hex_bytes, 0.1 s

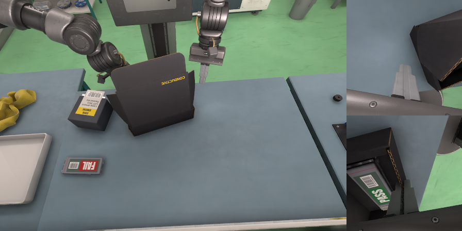R -158 548 419, 33 94 11, -30 0 95, 2. L 83 490 414, -9 93 -35, -96 0 27, 0. Base. Camera 614, -5 88 48, 100 5 0

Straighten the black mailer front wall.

7627CA83F8388028A0FFD800800800800800800FFF800800800
